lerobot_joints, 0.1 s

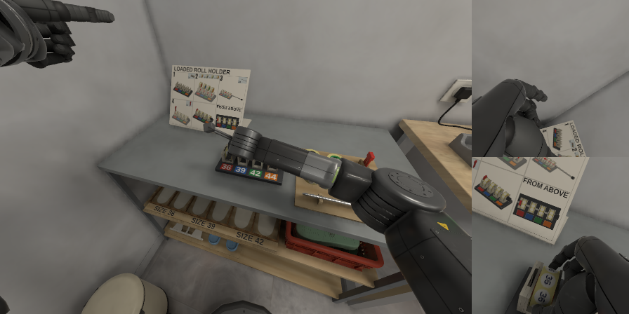R joints 91 1 -82 79 -146 69 -85, 611 165 877, 20 39 -90, 98 -8 18, 34, tips 15 13 124, 15 79 125, 6 45 63, -10 43 56, -22 42 51. L joints 150 69 -89 132 47 -107 159, 442 361 1267, 100 -5 -8, -5 -100 5, 72, tips 15 12 123, 15 -105 124, 6 -44 75, -10 -40 66, -21 -39 60. Torso joints 179. Base. Camera 165 24 1266, 71 20 -67, 23 -97 -4
{"right_j1.pos": 90.8, "right_j2.pos": 0.9, "right_j3.pos": -82.0, "right_j4.pos": 79.2, "right_j5.pos": -146.2, "right_j6.pos": 68.9, "right_j7.pos": -85.3, "right_grip.pos": 35, "right_thumb_x.pos": 15.0, "right_thumb_y.pos": 12.9, "right_thumb_z.pos": 124.3, "right_index_x.pos": 14.8, "right_index_y.pos": 78.7, "right_index_z.pos": 125.4, "right_middle_x.pos": 6.1, "right_middle_y.pos": 44.8, "right_middle_z.pos": 62.6, "right_ring_x.pos": -10.3, "right_ring_y.pos": 43.0, "right_ring_z.pos": 56.1, "right_little_x.pos": -22.1, "right_little_y.pos": 41.9, "right_little_z.pos": 50.7, "left_j1.pos": 150.3, "left_j2.pos": 69.4, "left_j3.pos": -89.3, "left_j4.pos": 132.2, "left_j5.pos": 47.0, "left_j6.pos": -107.3, "left_j7.pos": 159.3, "left_grip.pos": 75, "left_thumb_x.pos": 15.1, "left_thumb_y.pos": 12.3, "left_thumb_z.pos": 123.0, "left_index_x.pos": 14.9, "left_index_y.pos": -105.3, "left_index_z.pos": 123.7, "left_middle_x.pos": 6.0, "left_middle_y.pos": -43.6, "left_middle_z.pos": 74.7, "left_ring_x.pos": -9.6, "left_ring_y.pos": -39.9, "left_ring_z.pos": 66.4, "left_little_x.pos": -20.9, "left_little_y.pos": -38.5, "left_little_z.pos": 60.3, "t1.pos": 178.5, "forward.pos": 0.0, "left.pos": 0.0, "turn_left.pos": 0.0}

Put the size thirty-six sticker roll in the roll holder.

{"right_j1.pos": 90.7, "right_j2.pos": 1.0, "right_j3.pos": -81.8, "right_j4.pos": 79.2, "right_j5.pos": -146.0, "right_j6.pos": 68.7, "right_j7.pos": -85.2, "right_grip.pos": 21, "right_thumb_x.pos": 15.0, "right_thumb_y.pos": 15.4, "right_thumb_z.pos": 124.3, "right_index_x.pos": 15.4, "right_index_y.pos": 76.2, "right_index_z.pos": 125.5, "right_middle_x.pos": 6.1, "right_middle_y.pos": 44.8, "right_middle_z.pos": 62.5, "right_ring_x.pos": -10.4, "right_ring_y.pos": 43.2, "right_ring_z.pos": 56.1, "right_little_x.pos": -21.7, "right_little_y.pos": 41.9, "right_little_z.pos": 50.5, "left_j1.pos": 150.3, "left_j2.pos": 69.4, "left_j3.pos": -89.3, "left_j4.pos": 132.2, "left_j5.pos": 47.0, "left_j6.pos": -107.3, "left_j7.pos": 159.3, "left_grip.pos": 75, "left_thumb_x.pos": 15.0, "left_thumb_y.pos": 12.0, "left_thumb_z.pos": 123.1, "left_index_x.pos": 15.3, "left_index_y.pos": -105.6, "left_index_z.pos": 124.2, "left_middle_x.pos": 6.2, "left_middle_y.pos": -43.5, "left_middle_z.pos": 74.7, "left_ring_x.pos": -9.6, "left_ring_y.pos": -39.9, "left_ring_z.pos": 66.9, "left_little_x.pos": -20.7, "left_little_y.pos": -38.5, "left_little_z.pos": 60.1, "t1.pos": 178.5, "forward.pos": 0.0, "left.pos": 0.0, "turn_left.pos": 0.0}
